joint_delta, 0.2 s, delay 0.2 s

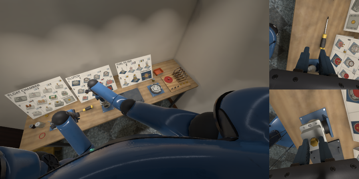R joints -43 45 46 0 -91 133, 520 192 180, 0 -1 -100, 100 -1 0, 26. L joints 29 -11 132 0 -99 -104, 379 379 224, 33 17 -93, 91 21 36, 26. Torso joints 842. Base. Camera 99 -14 914, 53 -11 -84, -21 -98 0

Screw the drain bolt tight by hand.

R500498503499501004500 B500500500
